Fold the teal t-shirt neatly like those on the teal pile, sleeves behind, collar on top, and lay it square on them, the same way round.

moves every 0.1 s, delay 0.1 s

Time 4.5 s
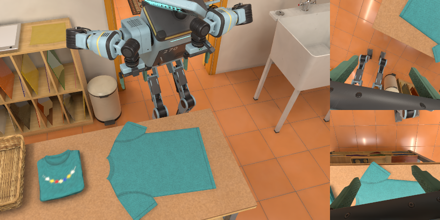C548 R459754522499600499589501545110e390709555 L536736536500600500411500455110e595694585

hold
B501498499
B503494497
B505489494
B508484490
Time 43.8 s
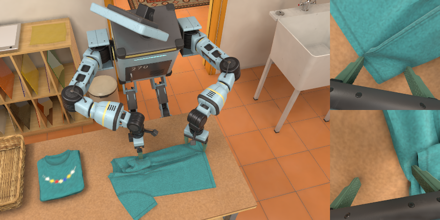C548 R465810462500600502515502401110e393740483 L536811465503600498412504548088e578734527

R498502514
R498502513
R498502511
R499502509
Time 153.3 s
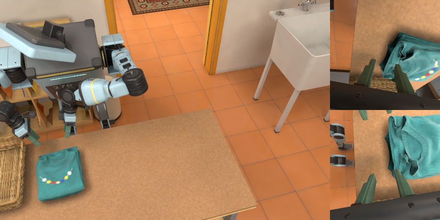C548 R346786455539592492539476411040e250742473 L377786467474590464539475411040e466716484

R507496488503501499500 L503496486501502503500
R508496487504502499492 L503496485502503504482
R509496486504502499500 L503496483502503505500
R509496484504501500491 L504496481502503505473
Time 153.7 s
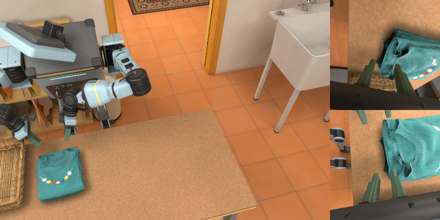C548 R349784450540592495537479409021e252742470 L378784461469589467537479410040e470718486

R510497483504502500500 L504497480502503505500
R510498481504502499496 L505498479501503505491
R510499479503502499500 L506499478501503504500
R510500478 L507500477501502503500
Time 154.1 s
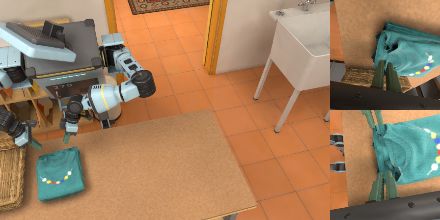C548 R353783442541591500534485407006e258742465 L380783452461587471535485407006e475722488

R509501477 L508501475e501503500
R508503476500500500494 L509502475500500500494
R507503478 L508503478
R506505482e510499493 L507506483
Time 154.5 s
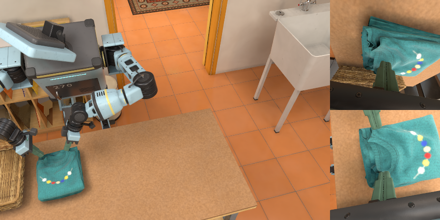C548 R357783432541591501534486407000e264743460 L383783441458587472533486407000e476724488

R505510486 L505511487
R504515490 L503517490
R502517494 L501518495
R501515498 L500515500
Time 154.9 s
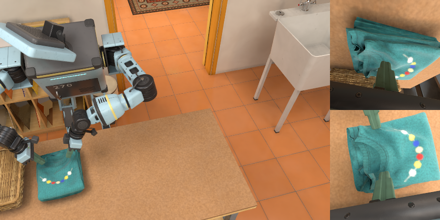C548 R360788426541591501534486407000e268745458 L386788435458587473533486407000e476728487

R499512503 L498511505
R497509508 L497508509
R497505508 L497504509
R498502506 L497501507
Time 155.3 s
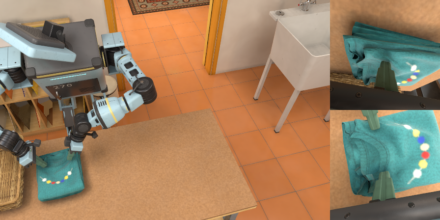C548 R359793427541591501534486407000e267747458 L385793437458587472533486407000e476731486

R497501506 L498500507
R497500508 L497501508
R497500509 L497501509
R497501509 L497501510
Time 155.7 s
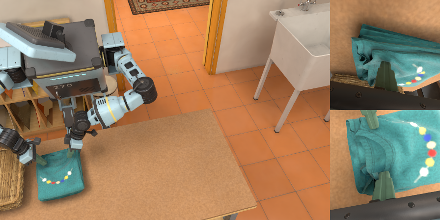C548 R358794430541591501534486407000e265747460 L384794440458587472533486407000e476731487

R497501509 L497501510
R496501510 L496501510
R496502510 L496502510e500497500
R497502509 L496502510e500496500
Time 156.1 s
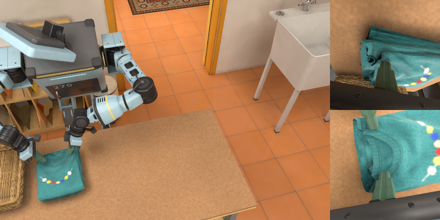C548 R357794434541591501534486407000e263747462 L382794444458587472533486407000e476731487

R497503509 L496502509
R497504509 L497503508
R497504508 L497504508
R498504507 L498505507
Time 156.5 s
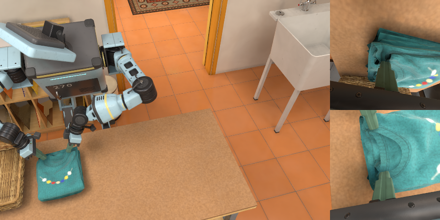C548 R355796438541591501534486407000e260748463 L381795449459587472533486407000e476730487

R498504505 L498505506
R498504504 L498504504
L499502503
hold
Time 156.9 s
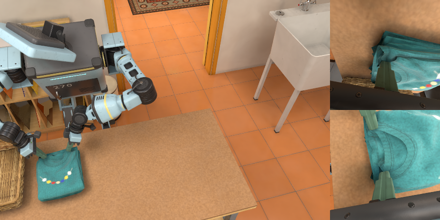C548 R354797440541591501534486407000e259748465 L380797451458587472533486407000e475731486

hold
hold
R500502500 L500502500
R500505501 L500505500
R500506501 L500506500
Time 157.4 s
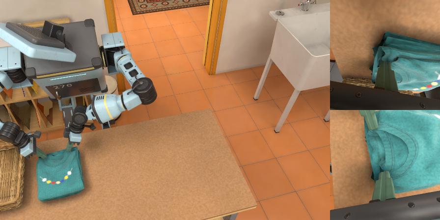C548 R354798440541591501534486407000e259748465 L380798452459587472533486407000e475732486

R500504500 L500504500
R500498500 L500497500
R500491500 L500490500
R500485500 L500484500
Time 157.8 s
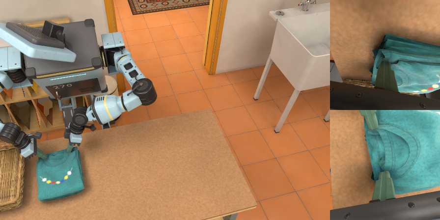C548 R354799441541591501534486407000e259749465 L380799452458587472533486407000e475732486

R500483500500500500510e499490499 L500482500500500500510
R499482500500500500507 L500480500500500499508
R499480500500500500518 L500479500500500499522e498484501
R499478499499500501500 L502479501501499497500e498480501
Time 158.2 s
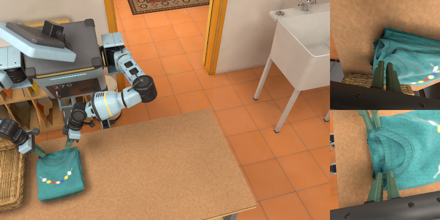C548 R354792441541591501534486407009e259745465 L380791451459587472533486407006e476728487

R498477499499500502526 L505477502501499496524
R496476497499501503500 L508476502501500495500
R495477497499501503522 L511478503501499495522
R494476496498500502500 L513477503501499495500
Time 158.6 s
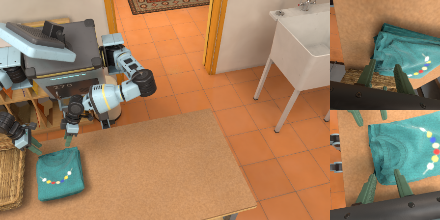C548 R353782440538592499533485407039e259741464 L382781452464589473533485407040e475720488

R493476495498500503521 L515478505501499495521
R491477494498501503500 L517479505501499495500
R491478494498500502517 L519480505501500495517
R490479494499500502500 L520482505501500495500
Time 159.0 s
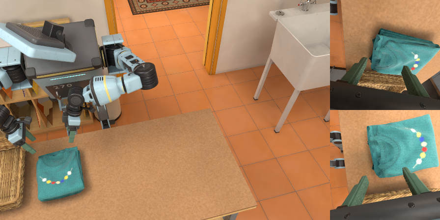C548 R350771438535594496533484407074e259737463 L389771454471592474534484407075e478713492

R490480494499501503513e499488501 L519483505501499496513e509486512
R491483494 L519485505501499496500
R491485494499500502509 L518487505501499496508
R492487494499500502500 L516489504501499497500
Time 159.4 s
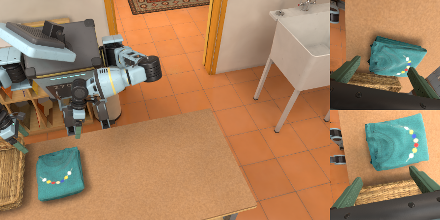C548 R346762436532595494533483407101e259733464 L397764457478594475533483407102e482707497

R493489496499500501500 L513491504501500498500
R496494498 L508495502
L502499501500500499500
L500500500
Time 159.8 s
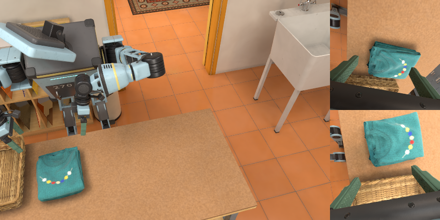C548 R343757434530595493533483407110e258731464 L403760458481595475533483407110e486706500

hold
hold
hold
hold
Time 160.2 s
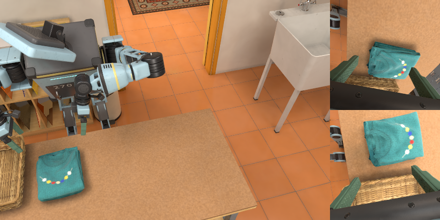C548 R343757434530595493533483407110e258731464 L403760458481595475533483407110e485705500

hold
hold
hold
hold
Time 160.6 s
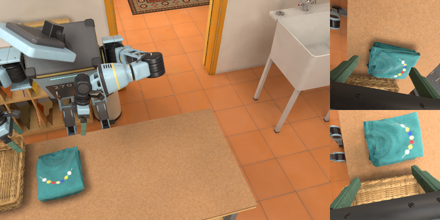C548 R343757434530595493533483407110e258731464 L403760458481595475533483407110e485705500

hold
hold
hold
hold
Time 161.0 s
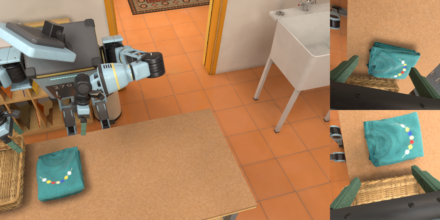C548 R343757434530595493533483407110e258731464 L403760458481595475533483407110e485705500

done
